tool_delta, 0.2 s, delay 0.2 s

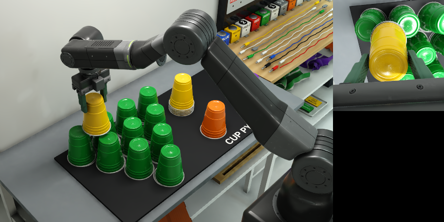R -208 909 1098, 1 100 0, 71 0 70, 66. Base. Camera 1143, 1 65 76, 100 -2 0

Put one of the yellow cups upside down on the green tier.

R500500509500501500520
